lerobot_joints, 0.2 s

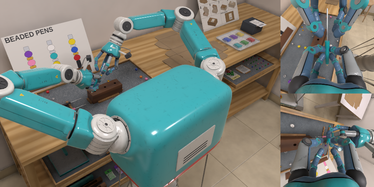R joints 103 47 -75 103 125 -55 15, 401 27 230, -13 62 -77, 58 68 45, 31, tips 0 -23 123, 22 0 123, 0 22 123, -22 0 123. L joints 113 72 -104 130 -60 19 -61, 393 70 190, 15 -76 -64, -59 -59 56, 15, tips 0 14 122, 14 0 122, 0 -14 122, -14 0 122. Torso joints 335. Base. Camera -418 564 930, 56 -52 -65, -65 -76 6
{"right_j1.pos": 103.3, "right_j2.pos": 47.5, "right_j3.pos": -74.5, "right_j4.pos": 102.9, "right_j5.pos": 125.2, "right_j6.pos": -55.3, "right_j7.pos": 15.1, "right_grip.pos": 25, "right_thumb_x.pos": 0.0, "right_thumb_y.pos": -22.5, "right_thumb_z.pos": 123.2, "right_index_x.pos": 21.6, "right_index_y.pos": 0.0, "right_index_z.pos": 122.9, "right_middle_x.pos": 0.0, "right_middle_y.pos": 22.2, "right_middle_z.pos": 122.9, "right_ring_x.pos": -21.6, "right_ring_y.pos": 0.0, "right_ring_z.pos": 122.9, "left_j1.pos": 113.4, "left_j2.pos": 72.4, "left_j3.pos": -103.5, "left_j4.pos": 129.6, "left_j5.pos": -60.5, "left_j6.pos": 18.8, "left_j7.pos": -61.2, "left_grip.pos": 12, "left_thumb_x.pos": 0.0, "left_thumb_y.pos": 13.9, "left_thumb_z.pos": 122.3, "left_index_x.pos": 14.1, "left_index_y.pos": 0.0, "left_index_z.pos": 122.5, "left_middle_x.pos": 0.0, "left_middle_y.pos": -14.1, "left_middle_z.pos": 122.5, "left_ring_x.pos": -13.9, "left_ring_y.pos": 0.0, "left_ring_z.pos": 122.5, "t1.pos": 335.3, "forward.pos": 0.0, "left.pos": 0.0, "turn_left.pos": 0.0}

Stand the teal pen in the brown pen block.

{"right_j1.pos": 103.4, "right_j2.pos": 47.6, "right_j3.pos": -75.0, "right_j4.pos": 103.9, "right_j5.pos": 123.8, "right_j6.pos": -53.7, "right_j7.pos": 16.1, "right_grip.pos": 21, "right_thumb_x.pos": 0.0, "right_thumb_y.pos": -17.5, "right_thumb_z.pos": 123.2, "right_index_x.pos": 17.6, "right_index_y.pos": 0.0, "right_index_z.pos": 122.9, "right_middle_x.pos": 0.0, "right_middle_y.pos": 18.2, "right_middle_z.pos": 122.9, "right_ring_x.pos": -17.6, "right_ring_y.pos": 0.0, "right_ring_z.pos": 122.9, "left_j1.pos": 113.5, "left_j2.pos": 72.4, "left_j3.pos": -103.5, "left_j4.pos": 129.6, "left_j5.pos": -60.5, "left_j6.pos": 18.8, "left_j7.pos": -61.2, "left_grip.pos": 0, "left_thumb_x.pos": 0.0, "left_thumb_y.pos": 6.9, "left_thumb_z.pos": 119.3, "left_index_x.pos": 3.1, "left_index_y.pos": 0.0, "left_index_z.pos": 117.5, "left_middle_x.pos": 0.0, "left_middle_y.pos": -3.1, "left_middle_z.pos": 117.5, "left_ring_x.pos": -2.9, "left_ring_y.pos": 0.0, "left_ring_z.pos": 117.4, "t1.pos": 335.3, "forward.pos": -0.2, "left.pos": 0.0, "turn_left.pos": 0.0}
